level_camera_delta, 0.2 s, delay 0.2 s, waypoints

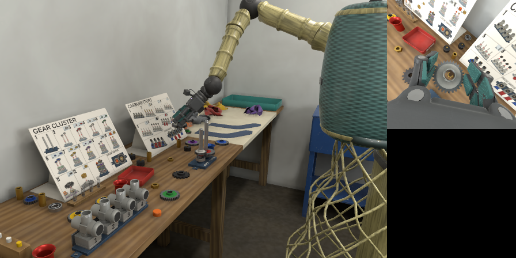R -66 381 1460, -69 72 -5, -7 0 100, 68. Base. Camera 601, 1 28 96, 100 -2 0

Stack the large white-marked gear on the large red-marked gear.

R560470530500466499491 B500500500
